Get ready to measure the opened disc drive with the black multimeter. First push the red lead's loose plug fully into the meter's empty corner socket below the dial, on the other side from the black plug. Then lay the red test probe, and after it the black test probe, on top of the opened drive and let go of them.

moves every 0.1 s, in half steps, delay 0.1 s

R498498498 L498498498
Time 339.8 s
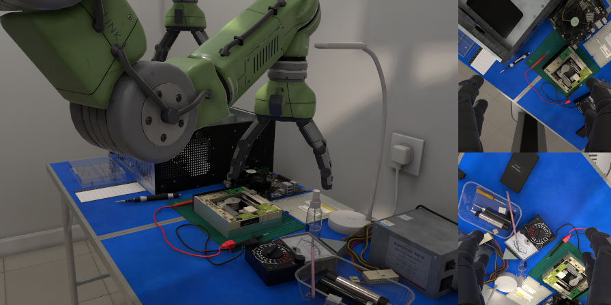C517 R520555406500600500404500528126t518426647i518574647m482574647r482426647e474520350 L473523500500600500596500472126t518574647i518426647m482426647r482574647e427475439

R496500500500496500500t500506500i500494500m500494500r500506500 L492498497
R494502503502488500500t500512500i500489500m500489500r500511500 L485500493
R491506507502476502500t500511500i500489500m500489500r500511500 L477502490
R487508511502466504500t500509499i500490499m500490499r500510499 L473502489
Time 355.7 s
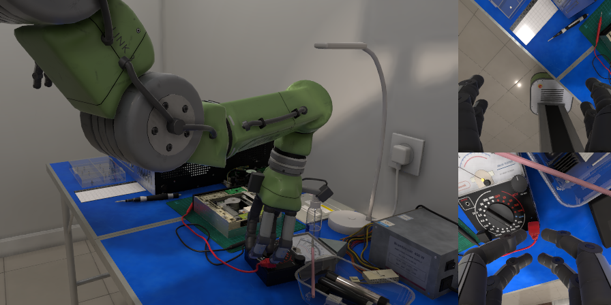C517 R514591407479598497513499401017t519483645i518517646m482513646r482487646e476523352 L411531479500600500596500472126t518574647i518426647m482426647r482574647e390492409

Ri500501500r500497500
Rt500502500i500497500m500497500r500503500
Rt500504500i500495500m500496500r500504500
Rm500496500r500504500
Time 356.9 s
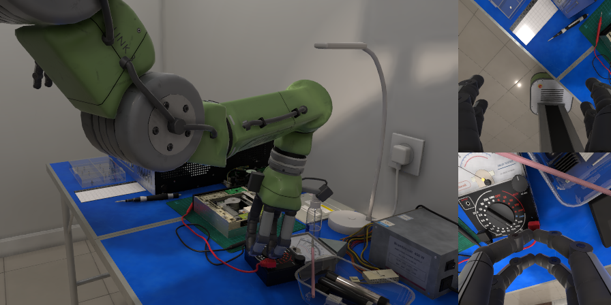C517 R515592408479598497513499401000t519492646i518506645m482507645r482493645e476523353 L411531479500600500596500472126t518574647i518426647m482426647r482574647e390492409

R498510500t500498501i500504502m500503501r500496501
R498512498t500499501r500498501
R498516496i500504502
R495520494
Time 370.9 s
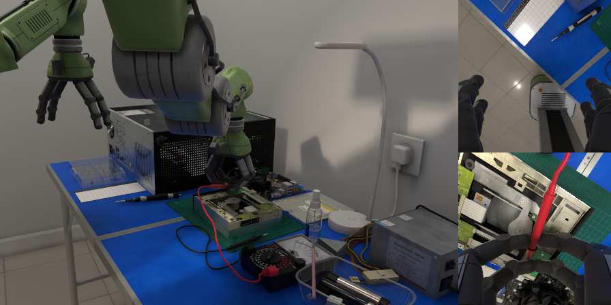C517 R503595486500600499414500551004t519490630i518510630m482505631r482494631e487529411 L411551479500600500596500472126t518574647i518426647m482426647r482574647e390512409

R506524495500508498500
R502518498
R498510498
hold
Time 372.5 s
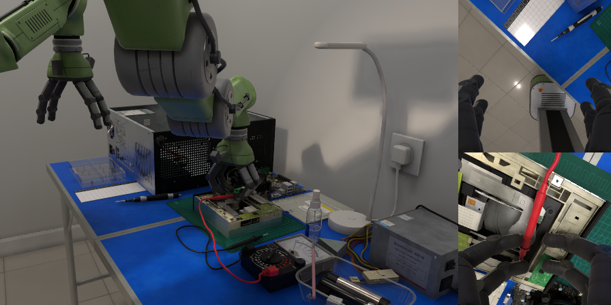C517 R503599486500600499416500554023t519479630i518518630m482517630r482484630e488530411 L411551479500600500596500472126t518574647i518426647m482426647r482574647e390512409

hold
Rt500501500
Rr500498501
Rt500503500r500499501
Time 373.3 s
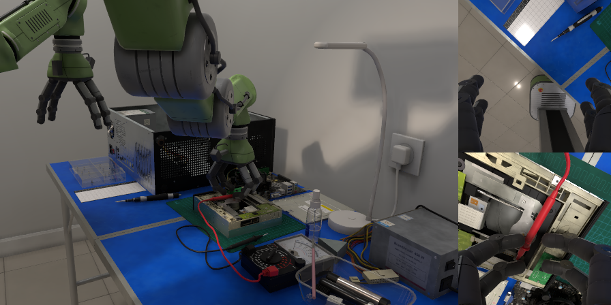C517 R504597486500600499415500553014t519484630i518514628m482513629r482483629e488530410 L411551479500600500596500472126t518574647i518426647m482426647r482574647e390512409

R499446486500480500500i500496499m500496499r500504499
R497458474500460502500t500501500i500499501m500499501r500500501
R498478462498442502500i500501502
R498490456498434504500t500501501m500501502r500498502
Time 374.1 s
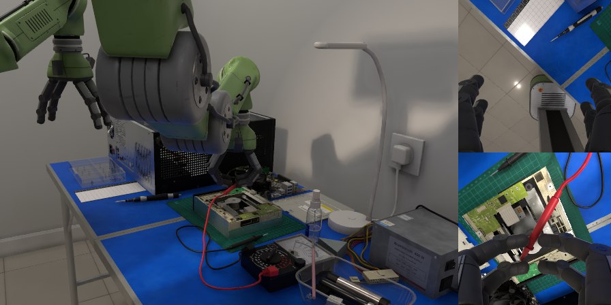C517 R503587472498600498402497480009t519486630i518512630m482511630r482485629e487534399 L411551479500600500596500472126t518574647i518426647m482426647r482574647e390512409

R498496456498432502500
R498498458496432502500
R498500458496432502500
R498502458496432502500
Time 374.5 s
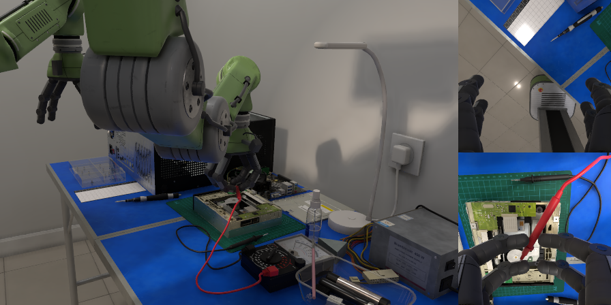C517 R502587464497600496423495436009t519487630i518512630m482511630r482485630e485535392 L411551479500600500596500472126t518574647i518426647m482426647r482574647e390512409

R498502458496432502500
R498502458496432502500
R496504456496432500500
R496506456498432500500
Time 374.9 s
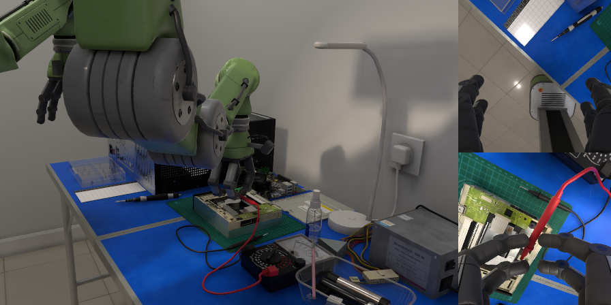C517 R502588455499600493463493408009t519487630i518512630m482511630r482485630e484535385 L411551479500600500596500472126t518574647i518426647m482426647r482574647e390512409

R498506458496432500500
R498508458496432500500
R498508458496434500500
R496508456496432500500
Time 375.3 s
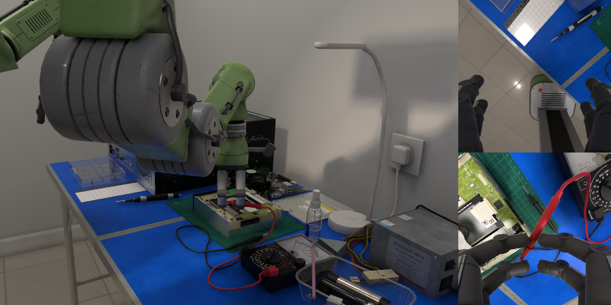C517 R502590446503600491511491401009t519487630i518512630m482511630r482485630e482535377 L411551479500600500596500472126t518574647i518426647m482426647r482574647e390512409

R496508458496432500500
R498508460496436500500
R498508462496442500500
R497506470496456500500e493490471 Le500502502
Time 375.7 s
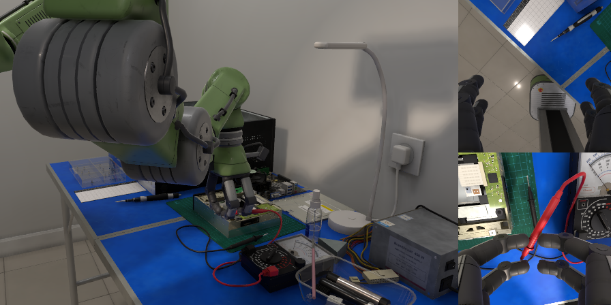C517 R501591438507599491554488416009t519487630i518512630m482511630r482485630e479534369 L411551479500600500596500472126t518574647i518426647m482426647r482574647e390512409

R498504480498470500500
R499502490500484500500
hold
hold
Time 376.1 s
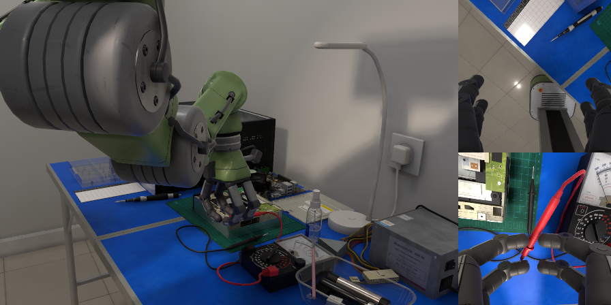C517 R501592436508599491565488425009t519487630i518512630m482511630r482485630e479533366 L411551479500600500596500472126t518574647i518426647m482426647r482574647e390513409

hold
hold
R498498498
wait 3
Rt500503499i500497499m500498499r500502499
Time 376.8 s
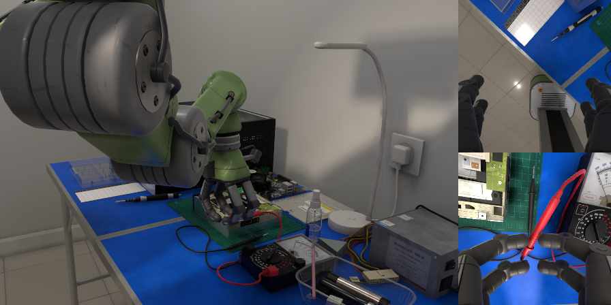C517 R501592436508599491565488425009t519487630i518512630m482511630r482485630e479533366 L411551479500600500596500472126t518574647i518426647m482426647r482574647e390513409

Ri500495498m500496498r500504498
R500498502500506500500t500504498
R499496510500518500500m500497499
R500496522502536500500t500503499i500496499r500501500
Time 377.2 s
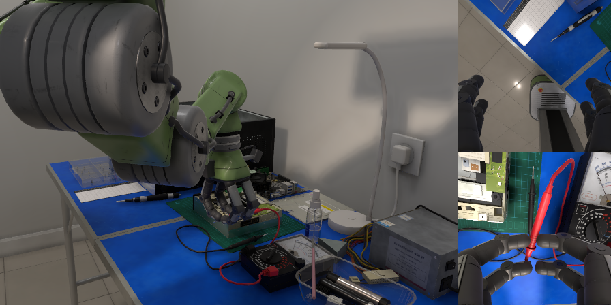C517 R501592436508599491562488423004t519489629i518509629m482507628r482489628e479533366 L411551479500600500596500472126t518574647i518426647m482426647r482574647e390513409

R501496532504552500500t500501500i500498500m500500501r500500501
R502496536504564500500t500502500m500500501
R502494540504568500500i500497498m500499500r500501500
R502494542504570500500t500503499i500496498m500497499r500502499
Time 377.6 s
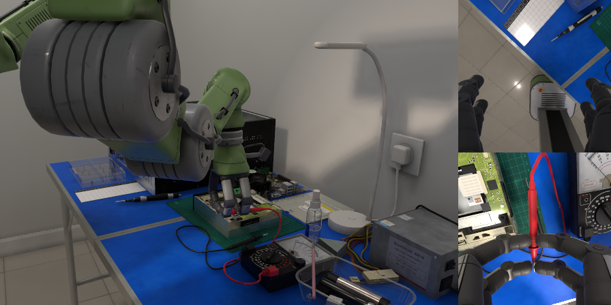C517 R501591444504599490522490403003t519490630i518509630m482507629r482489629e481534375 L411551479500600500596500472126t518574647i518426647m482426647r482574647e390513409

R504496542504570500500i500495498r500503499
R504496540504570500500t500503499
R502496540504570500500
R502496540504570500500
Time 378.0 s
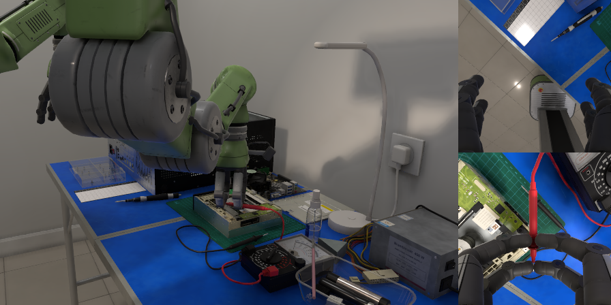C517 R502591453499600491472492404003t519490630i518509630m482506629r482490629e483535384 L411551479500600500596500472126t518574647i518426647m482426647r482574647e390513409

R502496542504570498500i500495497
R502498542504570498500
R500498540504570498500
R502498540504570498500
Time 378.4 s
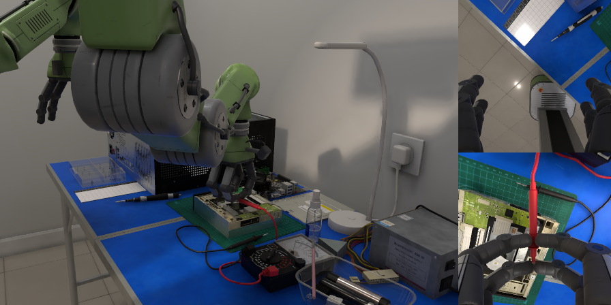C517 R502591461497600494433494426003t519490630i518509630m482506629r482490629e485535390 L411551479500600500596500472126t518574647i518426647m482426647r482574647e390513409

R502498540504570498500
R502500540504572498500
R500502540502572498500
R500502540502570496500
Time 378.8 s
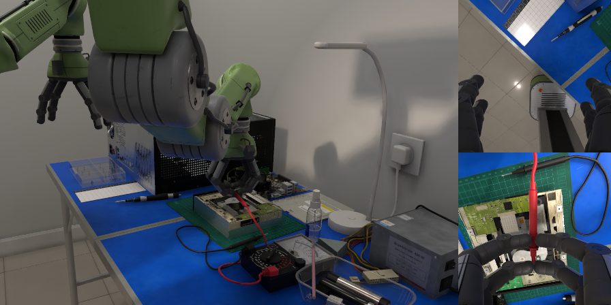C517 R502591471497600497403496474003t519490630i518509630m482506629r482490629e487534398 L411551479500600500596500472126t518574647i518426647m482426647r482574647e390513409

R502502542502570496500
R502504542504570496500
R502504540504570496500
R500506536502566498500
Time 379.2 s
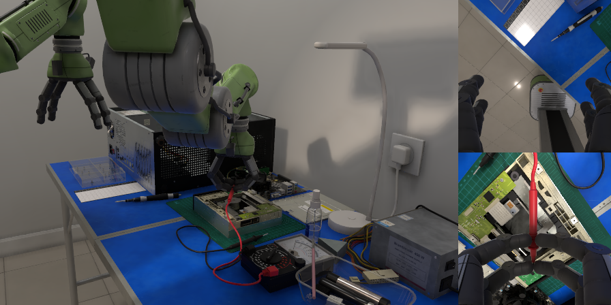C517 R503592481499600499403499524003t519490630i518509630m482506629r482490629e487532406 L411551479500600500596500472126t518574647i518426647m482426647r482574647e390513409

R501508532502556498500
R500516522502540498500
R501524510502522498500
R500524502m500498500r500501500
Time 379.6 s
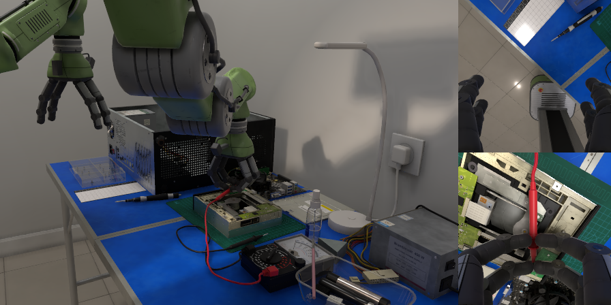C517 R503595486500600499414500551003t519490630i518509630m482506629r482490629e487529410 L411551479500600500596500472126t518574647i518426647m482426647r482574647e390513409

R500520498t500502499i500496498m500499500r500500501
R500510498
Rr500501499
Ri500497498
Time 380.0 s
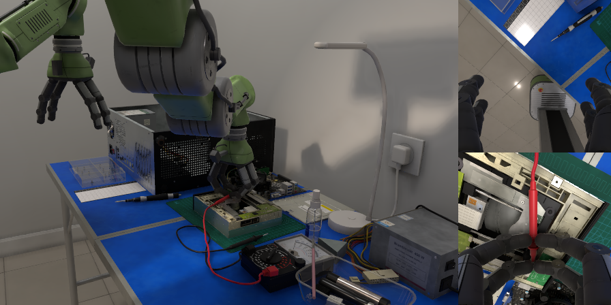C517 R503599486500600500415500553002t519490630i518508630m482506630r482490630e487529411 L411551479500600500596500472126t518574647i518426647m482426647r482574647e390513409

hold
hold
Rt500501500i500498499r500501500
Rt500500501i500499500m500499500r500500501
Rt500499500i500501500m500501500r500499500
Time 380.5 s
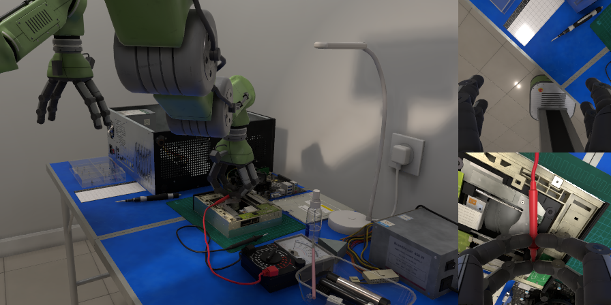C517 R503599486500600500415500553003t519490630i518509630m482506630r482490630e487529411 L411551479500600500596500472126t518574647i518426647m482426647r482574647e390513409

Rt500498500i500502500m500502500r500498500
Rt500497500i500503500m500503500r500497500
Rt500497500i500503500m500504500r500496500
Rt500492500i500509500m500511500r500491500
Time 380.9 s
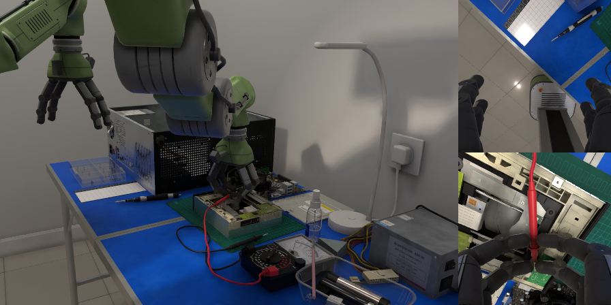C517 R503599486500600500415500553009t519487630i518511630m482509630r482487630e487529411 L411551479500600500596500472126t518574647i518426647m482426647r482574647e390513409

Rt500488502i500513501m500515501r500487501
Rt500491501r500491501
Rt500495500i500506500
Rt500499499i500504500m500503500r500498500
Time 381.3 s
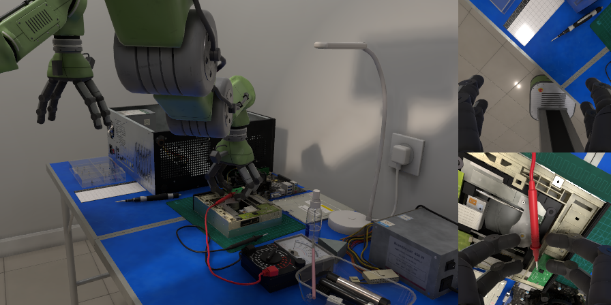C517 R503599486500600500415500553030t519476632i518522631m482522631r482477630e487530410 L411551479500600500596500472126t518574647i518426647m482426647r482574647e390513409

Ri500503500
hold
Ri500502500
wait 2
R498484498
R498470496
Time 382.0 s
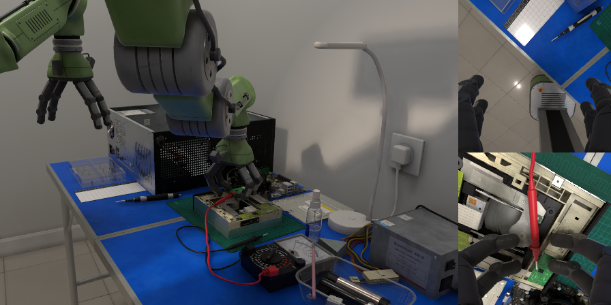C517 R503599486500600500415500553034t519476631i518526630m482524631r482475630e487529410 L411551479500600500596500472126t518574647i518426647m482426647r482574647e390513409

R499456492500492500500i500499500
R500450484500480502500
R499460474498460502500
R498478462498444502500
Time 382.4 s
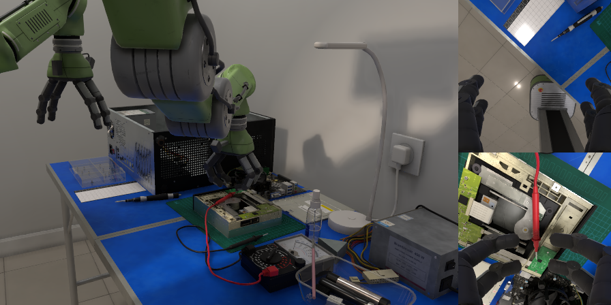C517 R503591485500600500412500547034t519476631i518525630m482524631r482475630e487530409 L411551479500600500596500472126t518574647i518426647m482426647r482574647e390513409

R498490458498434504500
R498492456498432504500
R498492458498434504500
R498494458498434502500
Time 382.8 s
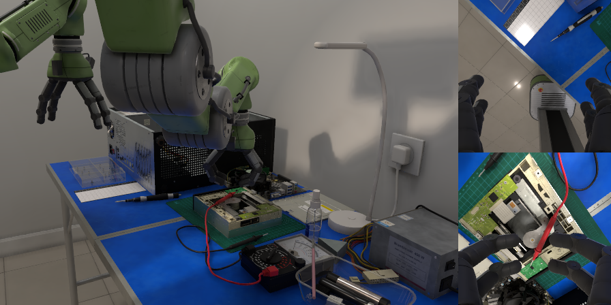C517 R503588476497600499400497499033t519476631i518525630m482524631r482475630e487533400 L411551479500600500596500472126t518574647i518426647m482426647r482574647e390513409

R498494458498434502500
R498496456498432502500
R498498456498432502500
R496500458496434502500
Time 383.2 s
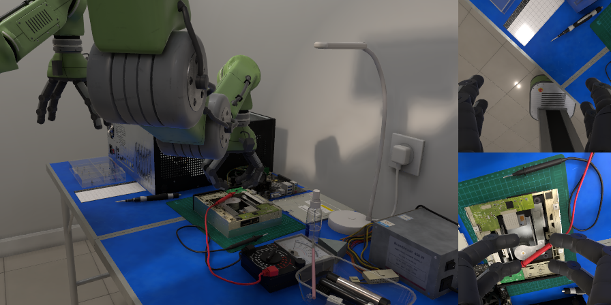C517 R502587467497600497412496452033t519476631i518525630m482524631r482475630e486534393 L411551479500600500596500472126t518574647i518426647m482426647r482574647e390513409

R498502458496434502500
R498502458496434502500
R498504458496432502500
R496504458496432502500
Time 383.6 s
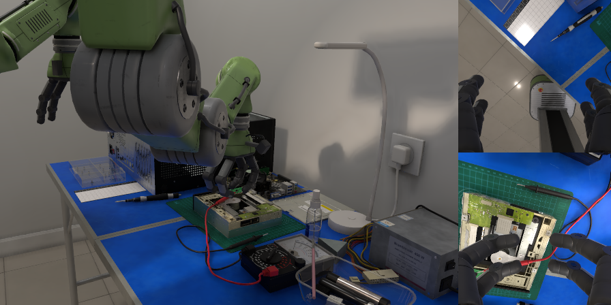C517 R502587459497600494439494421033t519476631i518525630m482524631r482475630e485535389 L411551479500600500596500472126t518574647i518426647m482426647r482574647e390513409

R496506456498432500500
R496506456498434500500
R496506458496434500500
R498506458496434500500
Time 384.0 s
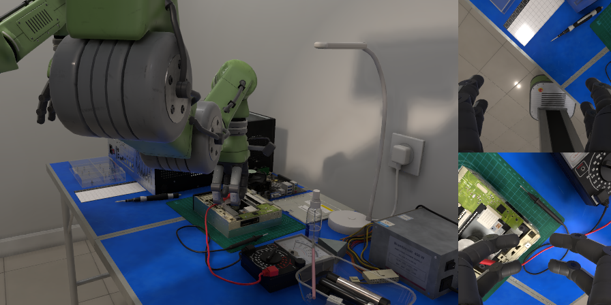C517 R501588451500600492484492402033t519476631i518525630m482524631r482475630e483535381 L411551479500600500596500472126t518574647i518426647m482426647r482574647e390513409

R498508458496434500500
R498510458496434500500
R496508460496436500500
R496508462498442500500
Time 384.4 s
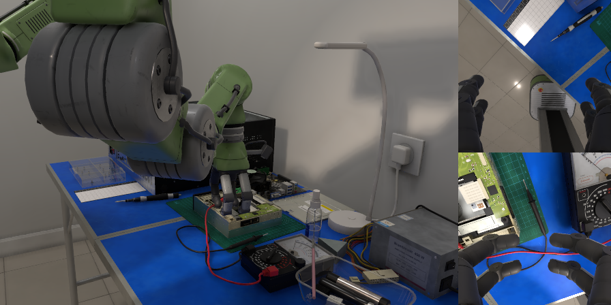C517 R501591441505599490537489408033t519476631i518525630m482524631r482475630e480534371 L411551479500600500596500472126t518574647i518426647m482426647r482574647e390513409

R497506472498456500500
R498504480498470500500
hold
R500500496500496500500
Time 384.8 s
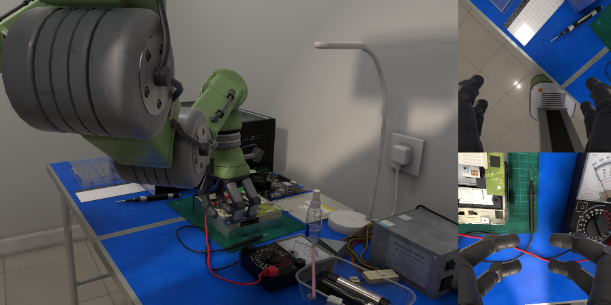C517 R500592436507599490562488422033t519476631i518525630m482524631r482475630e479534367 L411551479500600500596500472126t518574647i518426647m482426647r482574647e390513409

hold
hold
R498518496t500503500i500497500m500497500r500502500
R498538496500502498500t500505500i500495500m500495500r500505500
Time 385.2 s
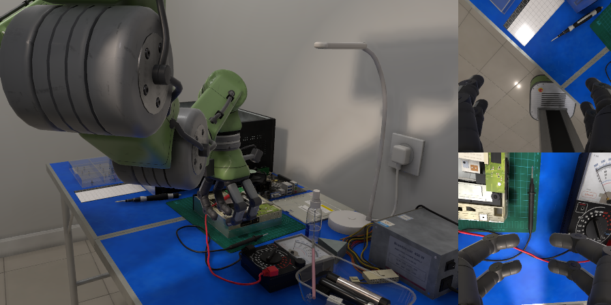C517 R500592436507599491562488423033t519476631i518525630m482524631r482475630e479534367 L411551479500600500596500472126t518574647i518426647m482426647r482574647e390513409

R498550496i500495500m500495500
R500552498500502500500t500503500i500495500m500496500r500505500
R500548498t500498500i500499500m500499500r500501500
R500538498t500500499i500496499m500496499r500504499
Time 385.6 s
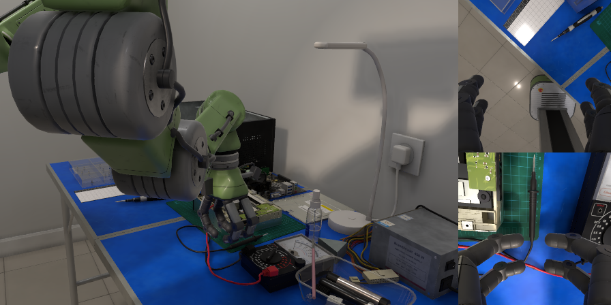C517 R500604435508599490561487422023t519480631i518519630m482519630r482481630e479539367 L411551479500600500596500472126t518574647i518426647m482426647r482574647e390513409

R500528498t500501500i500499500m500499500r500501500
R500520496i500498499m500498499r500502499
Rt500503499i500495498m500495498r500505498
R500502498t500501500i500501501m500501501r500499501
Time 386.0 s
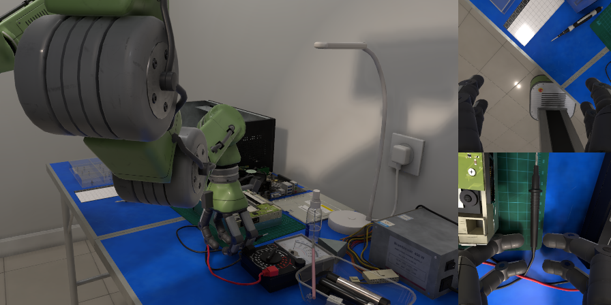C517 R500608435508599490561487422018t519482630i518516629m482516629r482483629e479540366 L411551479500600500596500472126t518574647i518426647m482426647r482574647e390513409

hold
Rm500503501
Rt500502500i500497500m500497500r500501501
Rt500505500i500495500m500495500r500504501
